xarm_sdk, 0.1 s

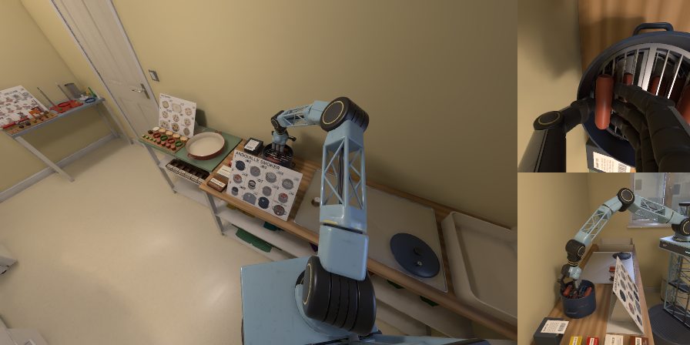R 947 -95 133, 23 -18 -96, -76 59 -29, 26, tips 0 -26 176, 30 23 178, 0 23 178, -30 23 178. Base. Camera 19 193 932, 66 -9 -74, -13 -99 0
arm.set_servo_cartesian([946.6, -94.7, 132.5, -163.4, 0.0, -127.7])
arm.set_gripper_position(144)
arm.move_thumb(0.0, -26.0, 176.1)
arm.move_index(30.3, 23.4, 178.3)
arm.move_middle(0.0, 23.1, 178.0)
arm.move_ring(-30.3, 23.0, 178.3)
base.move(0.0, 0.0, 0.0)

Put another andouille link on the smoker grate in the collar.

arm.set_servo_cartesian([943.8, -92.8, 142.5, -163.3, 0.0, -127.7])
arm.set_gripper_position(148)
arm.move_thumb(0.0, -25.5, 175.5)
arm.move_index(30.3, 24.4, 178.2)
arm.move_middle(0.0, 23.4, 177.8)
arm.move_ring(-30.3, 23.1, 178.0)
base.move(0.2, 0.0, 0.0)
